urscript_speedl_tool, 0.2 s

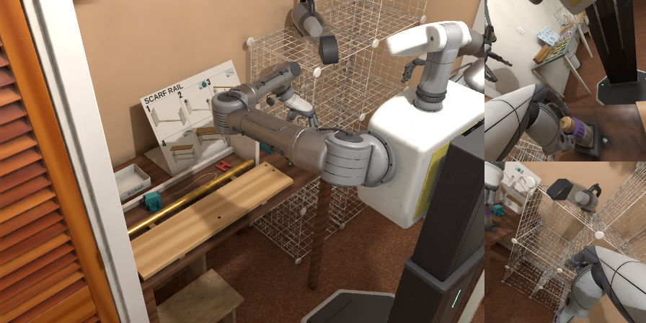R 635 867 1505, 0 100 0, -63 0 77, 104, tips 9 -10 133, 25 112 135, 7 113 135, -11 113 131. L 199 986 1379, 0 100 1, -98 -1 20, 37, tips 14 -24 134, 25 -77 136, 7 -77 135, -11 -78 131. Base. Camera 1107, -1 63 78, 100 1 0

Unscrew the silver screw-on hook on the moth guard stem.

speedl(in_tool([0.000, 0.000, 0.000, 0.00, 0.00, 0.00]), a=5) # right
rq_move(0) # right
set_thumb([0.000, 0.000, 0.000]) # right
set_index([0.000, 0.000, 0.000]) # right
set_middle([0.000, 0.000, 0.000]) # right
set_ring([0.000, 0.000, 0.000]) # right
speedl(in_tool([-0.004, -0.002, 0.000, 0.00, -0.01, 1.71]), a=5) # left
rq_move(165) # left
set_thumb([0.000, 0.000, 0.000]) # left
set_index([0.000, 0.000, 0.000]) # left
set_middle([0.000, 0.000, 0.000]) # left
set_ring([0.000, 0.000, 0.000]) # left
set_base([0.000, 0.000, 0.00])
